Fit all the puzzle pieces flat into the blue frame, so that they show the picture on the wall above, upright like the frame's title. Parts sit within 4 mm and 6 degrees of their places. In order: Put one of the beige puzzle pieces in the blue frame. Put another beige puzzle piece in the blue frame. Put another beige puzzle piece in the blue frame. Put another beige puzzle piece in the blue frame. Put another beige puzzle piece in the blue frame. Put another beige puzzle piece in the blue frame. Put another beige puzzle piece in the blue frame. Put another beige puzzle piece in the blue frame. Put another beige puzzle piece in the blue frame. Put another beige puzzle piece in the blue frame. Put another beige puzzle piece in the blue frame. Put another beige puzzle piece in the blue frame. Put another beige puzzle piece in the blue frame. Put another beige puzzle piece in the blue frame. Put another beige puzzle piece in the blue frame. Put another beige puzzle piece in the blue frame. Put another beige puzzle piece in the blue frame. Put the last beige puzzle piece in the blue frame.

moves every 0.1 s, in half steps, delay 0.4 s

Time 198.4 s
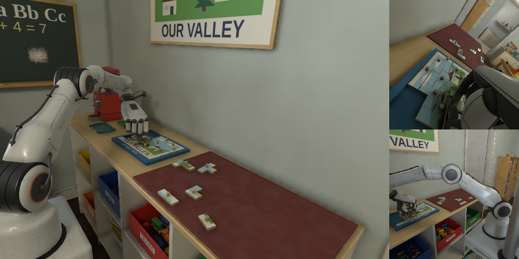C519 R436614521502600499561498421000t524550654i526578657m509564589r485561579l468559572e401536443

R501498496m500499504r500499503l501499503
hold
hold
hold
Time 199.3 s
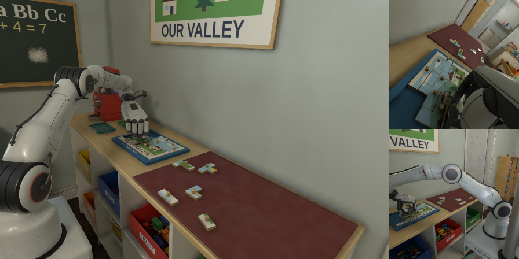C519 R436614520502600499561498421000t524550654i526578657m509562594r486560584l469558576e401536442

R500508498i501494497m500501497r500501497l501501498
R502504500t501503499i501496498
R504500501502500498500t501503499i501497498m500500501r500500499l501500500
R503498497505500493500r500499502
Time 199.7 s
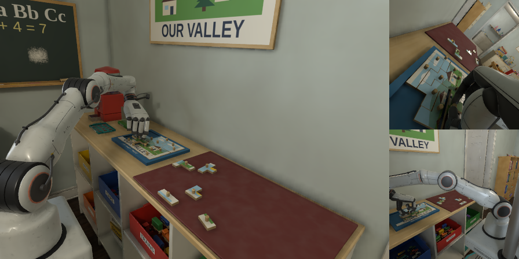C519 R436614520495599487559493420000t524550654i526578657m509562594r486560584l469558576e403547449

R499500496510500490500m500499503l500499502
R495502495511500487500
R495506495511500487500t500504499i500496498
R497506495510500491500t500504498i500495497m500501498r500501499l501501499
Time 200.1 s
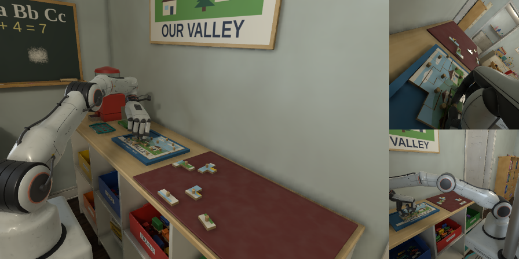C519 R437616520494599487559493420000t524550655i526578657m509563592r486560582l470558574e403547449

R501504494508500498500t501505498m500501497r500501497l501501498
Ri501494497m500501497l500501497
Rt501506498m500501497r499501497
Rt500505498i501495498
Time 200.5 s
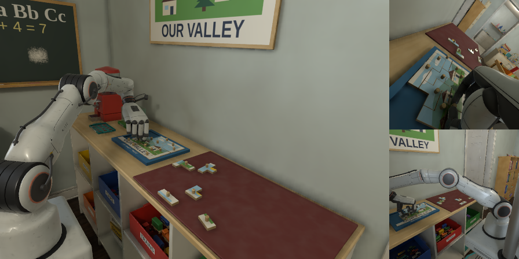C519 R436617520503600495559494419000t524550655i526578657m509562594r486559583l469558576e401539445

R499498496t500503499i501497499m500500499
Rt500502499i500498499m500500501r500500501l501500501
Rt500501500i500499500m500500501r500500501
R500496498t500500499i499500500r501500500l501500500
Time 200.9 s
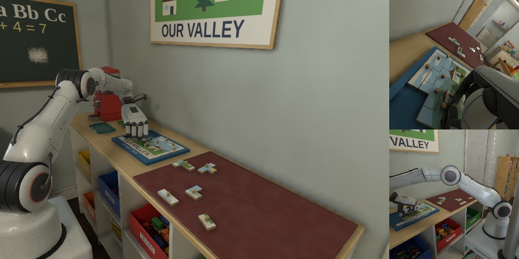C519 R437618520503600497559496419000t525550654i526578656m509564591r486560581l469559573e401538444

Rt500499500i500501500r500500499l500500499
R499496496t500498500i500502500
R499494496502500500500t500498500i500503499
R500492498i500502500
R500484498t500496500i499507500m500499504r500499502l501498503
R502472498t500498500i499506500m500499508r500499505l501499505
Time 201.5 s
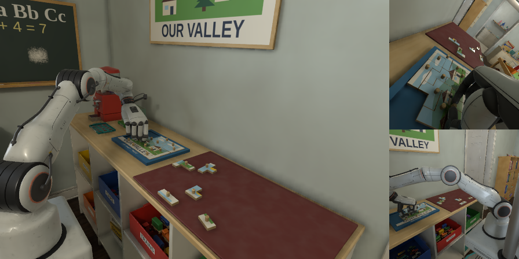C519 R437618520503600497559496419002t524548654i526579657m509564591r486560580l469559573e401538444

R503460495t500499500m500500508r500498505l502496506
R506456488t500501500m499500508r500498510l501498507
R516466470500502500500m500498506l501499506
R530478450m500498505r500499506
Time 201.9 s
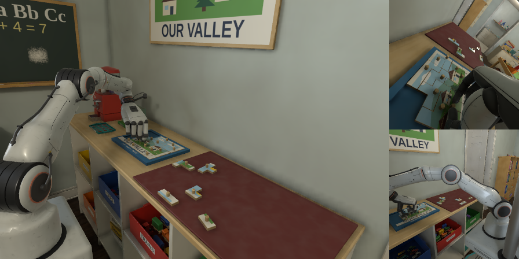C519 R436615520503600498559497419007t524545654i525584657m509563593r486560581l469558574e401537443

R547488426500502500500m500500503r500500503l501500503
R558494405500504500500m500501502
R567496390500506500500
R570496385500506500500
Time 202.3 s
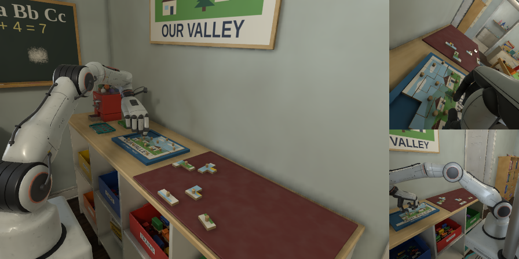C519 R438608517503600498558497419008t524545654i525588657m509562602r486557591l470555582e401533440

R574496383498506500500
R573498381498506500500
R572498383498506500500
R573496381498506500500
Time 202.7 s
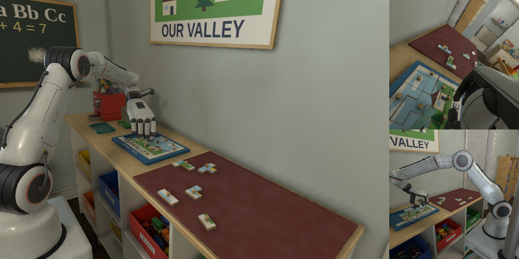C519 R450607498503600499556498417008t524545654i525588657m509562605r486557594l470555584e405518425

R576496382
R574498383498504498500
R574498383498506498500
R575498380500506498500
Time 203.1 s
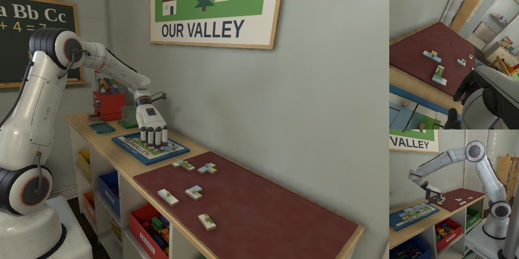C519 R468607470501600500553499415008t524546654i525588657m509562605r486557594l470555584e409506404

R575496380500506498500
R573498387498506498500
R565502399
R554508416498504498500
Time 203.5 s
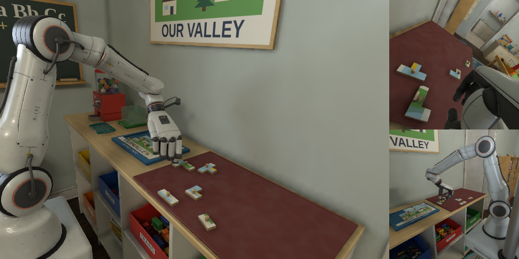C519 R482607448501600500551500414008t524546654i525588657m509562605r486557594l470555584e409503393

R538516440
R524524462
R512516483
R503504495
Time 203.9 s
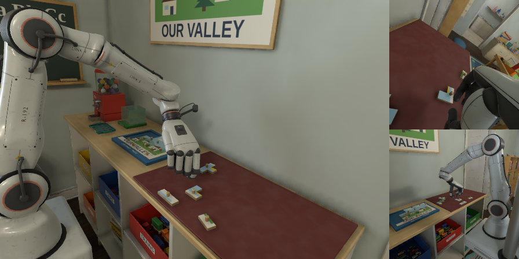C519 R497608423500600501548501412008t524546654i525588657m509562605r486557594l470555584e409501384

R500498500
hold
hold
hold
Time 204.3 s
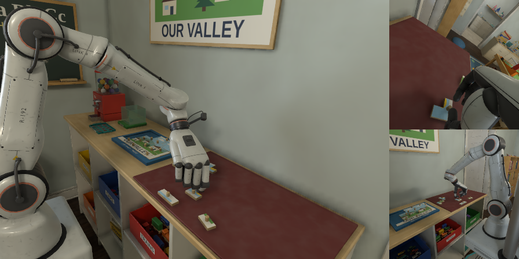C519 R503612414500600501546501411008t524546654i525588657m509562605r486557594l470555584e411501383

R500500500
hold
hold
hold
R498512498
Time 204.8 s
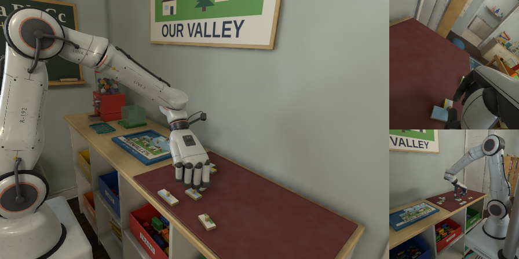C519 R503612414501600500546500411008t524546654i525588657m509562605r486557594l470555584e411501383

R498526498
R500528498
R500520498t500503500i500497500
R500510500t500505500i500495500
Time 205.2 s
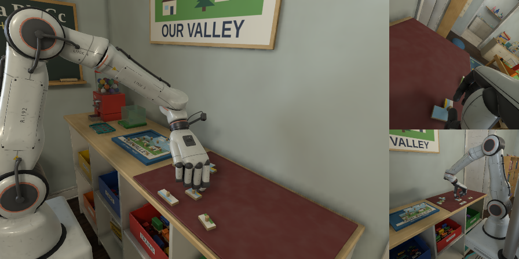C519 R503612414501600500546500411008t524546654i525588657m509562605r486557594l470555584e411501383

R498504500
Rt500503500i501495500
R500500498t500502500i501495500
Rt500502500i501495500
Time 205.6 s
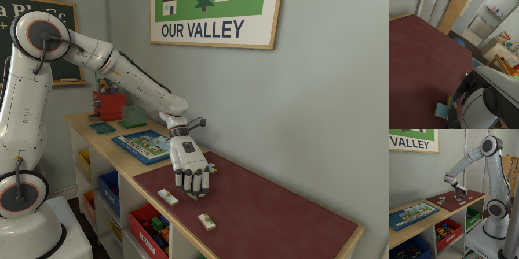C519 R503617414501600500546500411006t524547654i525586657m509562605r486557594l470555584e413502385

Rt500499500i500499500
Rt500501499i500498499m500500499r500500499l500500499
Rt500504498i500497498m500499495r500500496l500500497
Rt501505497i501495497l501501496
Rt501505498m500500495r500500496l501501496
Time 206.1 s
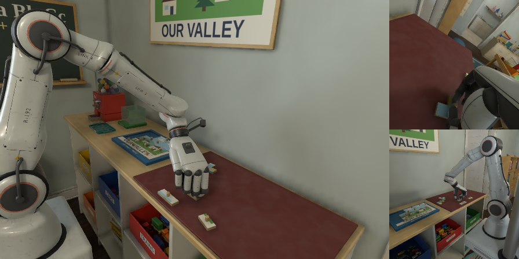C519 R503618414501600500546500411000t524550655i526580657m509562605r486557594l470555584e413502385

R500498498t501506498i501495498m500500495r500500496l501501496
R500492498r500500496
R500484498m500500496r500501496l501501497
R500476500m500500496r500501496l500501497
R498468500
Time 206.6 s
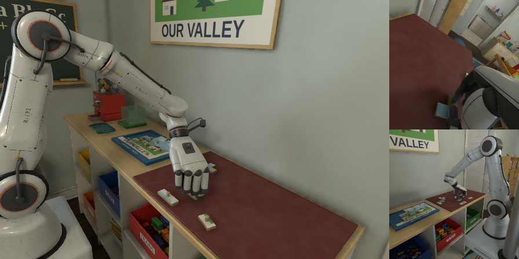C519 R503618414501600500546500411000t525551654i526580656m509561600r486557590l470556580e413502385

R497466505500496500500i501494497m500500496r499501496l500501497
R494466512500492500500
R489474525500482500500m500501497r499501497l500501498
R484482539500472500500
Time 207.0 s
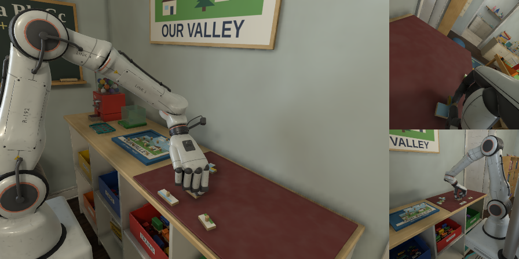C519 R503615414501600500546500411000t525552654i526580657m509562595r486558585l470557576e412501384

R476492557500462500500m500502498r500502498l500501499
R472498566500454500500
R470498575500448500500
R470498577502446502500
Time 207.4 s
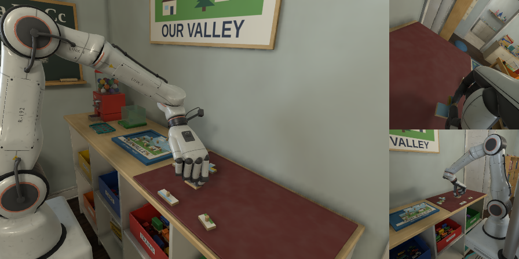C519 R501608418501600500555500417000t525552654i526580656m510562590r486559581l469558573e407500382

R469498581502444502500
R467500581502442502500
R467498581504442501500
R469498581504444501500
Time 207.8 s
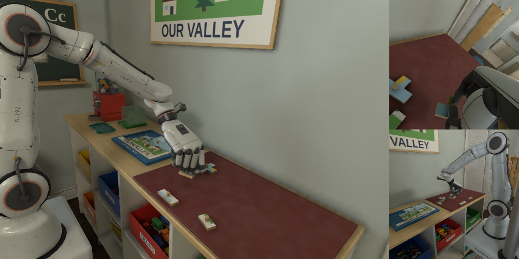C519 R496607431501600499578499437000t525552654i526580656m509564589r486560580l469559572e404499380

R469498579504444501500
R469498579504444501500
R469498581504444501500
R470498583504442501500
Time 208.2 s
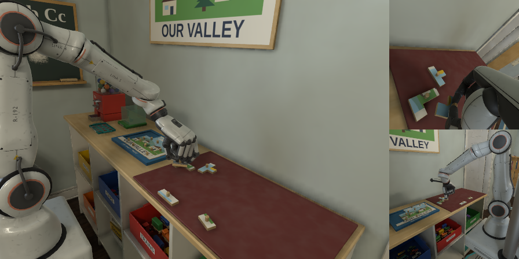C519 R489607452500600499598500481000t525552654i526580656m509564589r486560580l469559572e400499379

R467498581502442502500
R469498581504444501500
R471498580504446501500
R471498579504446501500
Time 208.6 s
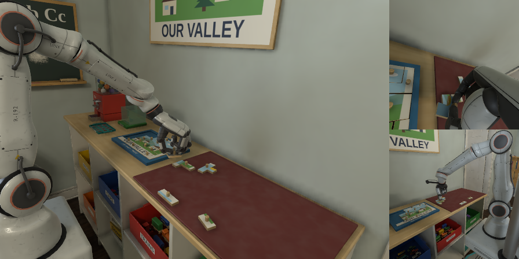C519 R482607470500600499597500523000t525552654i526580656m509564589r486560580l469559572e400499380

R472496574504448501500
R475496569504452501500
R476498567505452503500
R476498567505452503500
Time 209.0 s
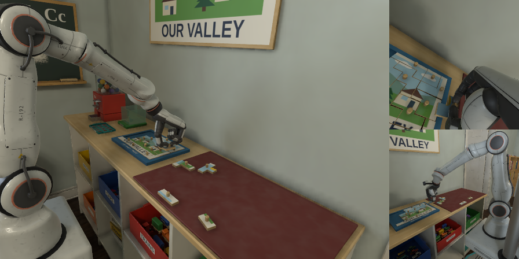C519 R476607486500600498582501557000t525552654i526580656m509564589r486560580l469559572e403500384

R476498567505454503500
R473498570504452501500
R471498572504450501500
R470496577503448503500
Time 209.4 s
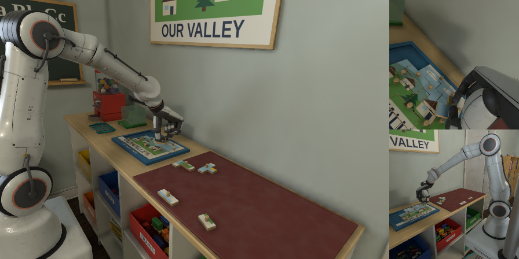C519 R469607502501600498554501584000t525552654i526580656m509564589r486560580l469559572e407502391

R471496580503446503500
R470498583505442503500
R469498581505444503500
R473500570503452503500
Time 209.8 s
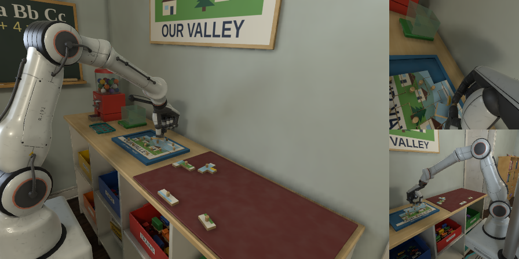C519 R464607517502600498520501598000t525552654i526580656m509564589r486560580l469559572e412506401

R479502558503460503500
R485512540503472503500
R489520525503482503500
R496528509502492502500
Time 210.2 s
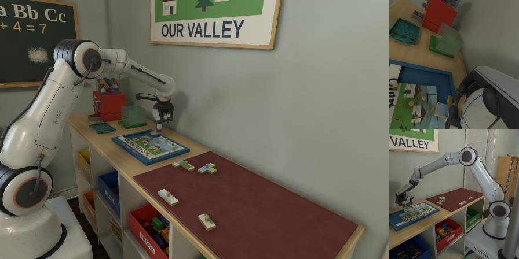C519 R457607535502600499478502598000t525552654i526580656m509564589r486560580l469559572e420516417

R500530502502498502500
R500518498
R502504498
hold
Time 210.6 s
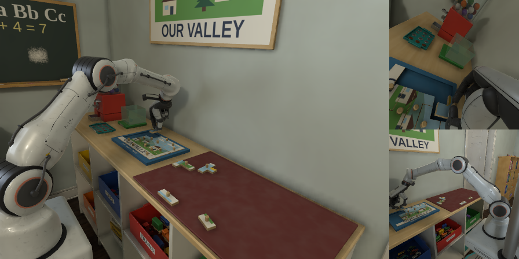C519 R453610545502600499456501590000t525552654i526580656m509564589r486560580l469559572e424527428

hold
R500498498
hold
R500498498502500502500
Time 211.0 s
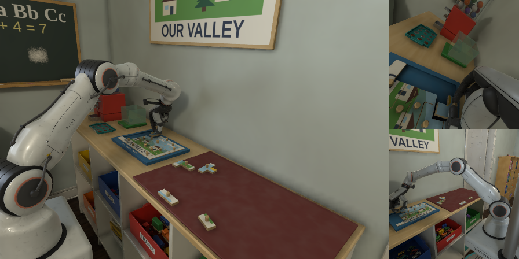C519 R453615546501600500455500589000t525552654i526580656m509564589r486560580l469559572e425528429

R499500496504498501500
R501504496504498501500
R499510496502500502500
R500512498
R502510498
R503504495
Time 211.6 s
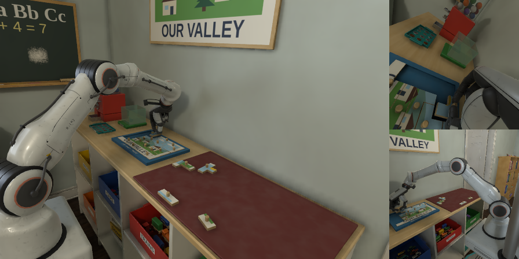C519 R453615546501600502455499589000t525552654i526580656m509564589r486560580l469559572e425528429

R505500495
R503498495
R501500496
hold
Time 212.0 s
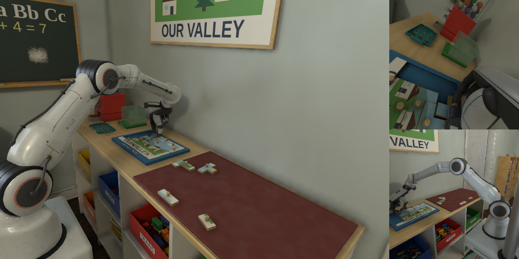C519 R453618546500600502455498589000t525552654i526580656m509564589r486560580l469559572e426528429

R500500498
hold
hold
R501498496
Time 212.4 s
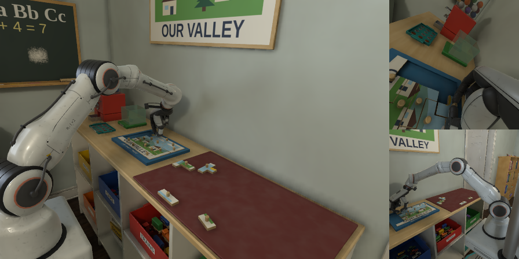C519 R454618545500600503455498589000t525552654i526580656m509564589r486560580l469559572e426528429

hold
R501496496
Rt501503499i501496498
Rt500501500i500498500
R500498498t500499500i500501500
Rt500499500i500501500
Rt500498499i500502499
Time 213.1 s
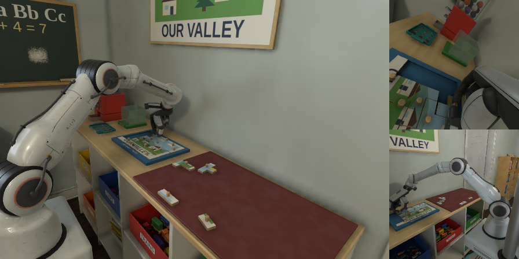C519 R454618545500600502455498589000t525552654i526580656m509564589r486560580l469559572e426528428

Rt500498500i500503500
Rt500496500i499504500
Rt500498500i499504500m500499502r500499501l500499501
hold
Ri500502500
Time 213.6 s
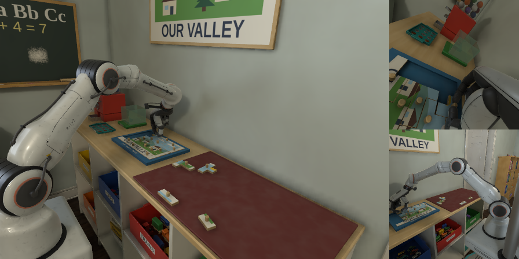C519 R454618545500600503455498589002t525550654i526582656m509564589r486560580l469559572e426528428

Rm500499505r500499503l501498503
Rm500499505l501499504
R499496496l501499503
R499494496m500500502r500500502l501500502
R500492498t500499500i500501500m500500504r500499503l501500502
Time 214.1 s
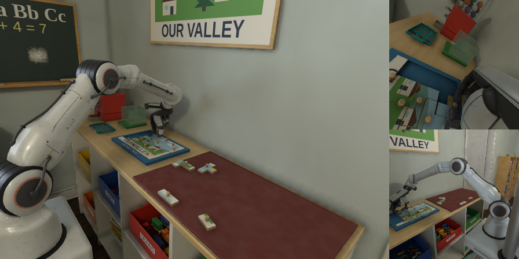C519 R454618545500600503455498589006t524547654i525586656m509563591r486559581l468558573e426528428

R500482498t500499501m499500506l500500502
R502470498m499500507r500500503l500500502
R503460493m500500506r500500503l500500502
R503456487m500500503l500500502
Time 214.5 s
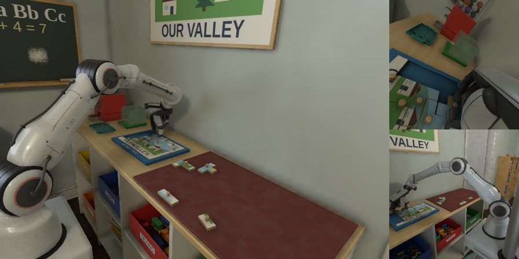C519 R454618545500600503455498589006t524547654i525587656m509562596r486558584l469557577e426528428

R510464471500502500500m500500502r500500503l500500502
R517476451r500500503l500500502
R528488424500504500500m500500501l501500502
R535494402498506500500r500500503l501500502
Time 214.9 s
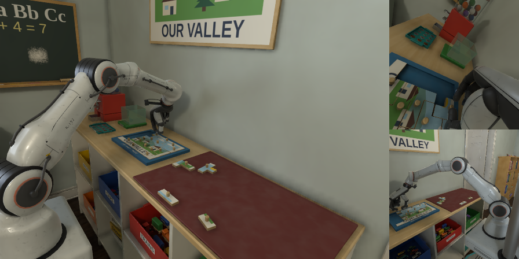C519 R454612544500600503455498589007t524546655i525588656m509562604r486558588l469557580e425526426

R542498388498508500500
R541498382498508500500l500499501
R542498380498506500500l500499501
R544498379496506501500
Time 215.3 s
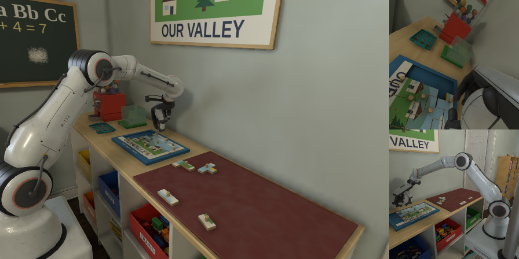C519 R459607532500600503457497590007t524546655i525588656m509561605r486558591l469557582e424517415

R545500375496506501500l501499501
R545498375496506499500
R546498377496508499500
R544498379496508501500
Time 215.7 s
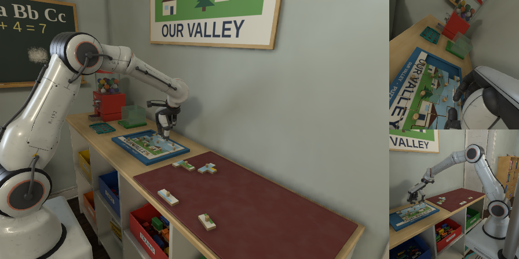C519 R467607510500600504462497592007t524546655i525588656m509561605r486558593l469556584e422510404

R544500377494506501500
R544500377494506501500
R546500377496506501500
R546498377496506499500
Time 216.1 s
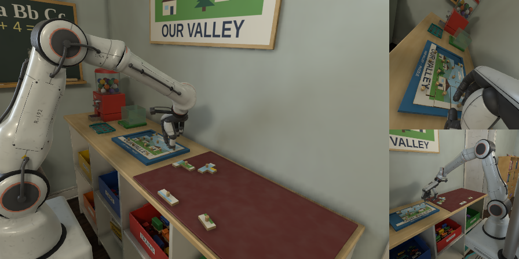C519 R476607483501600503467497594007t524546655i525588656m509561605r486557593l470555585e419504390

R546498377494508499500
R544500379494508501500
R546500377496506501500
R546500379496506501500
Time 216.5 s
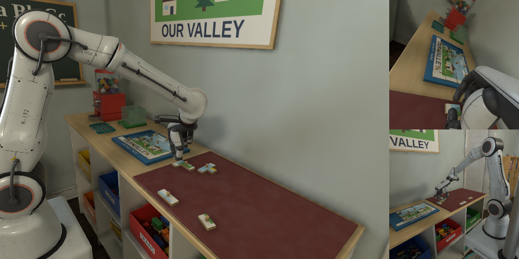C519 R486607457501600503472498596007t524546655i525588656m509561605r486557593l470555585e416502381

R546500379496508501500
R546500379496508501500
R546500377494506499500
R544502379494506499500
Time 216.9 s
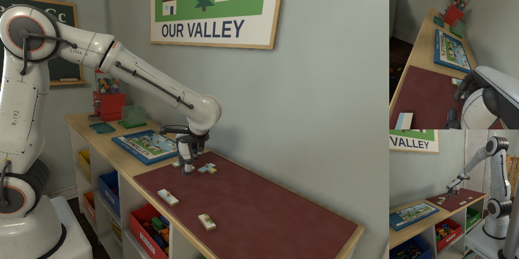C519 R495607430501600502478498598007t524546655i525588656m509561605r486557593l470555585e416501375

R541504392496506501500
R534510408496506501500
R523522439
R514528462
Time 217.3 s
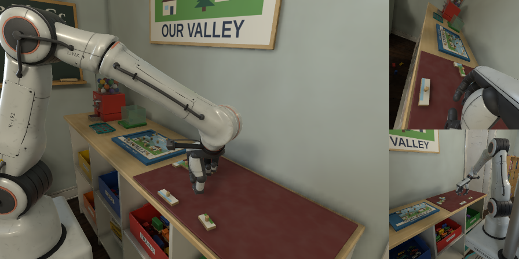C519 R506607401501600501484500599007t524546655i525588656m509561605r486557593l470555585e422503369

R508520482
hold
hold
hold
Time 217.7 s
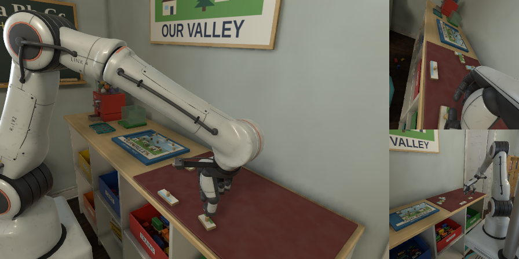C519 R512611383500600500487500599007t524546655i525588656m509561605r486557593l470555585e429505365

hold
R500512498500502500500
R498526498
R498528500
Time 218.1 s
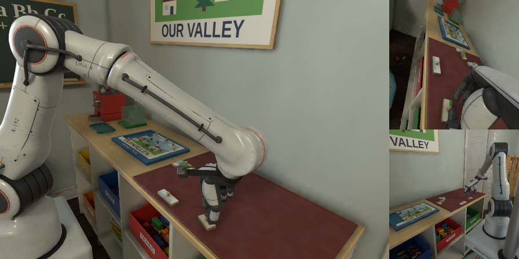C519 R513612382500600499487501599007t524546655i525588656m509561605r486557593l470555585e429506365

R498520500t500503500i500498500
R500510500t500505500i500495500
R500504500
Rt500503500i500495500
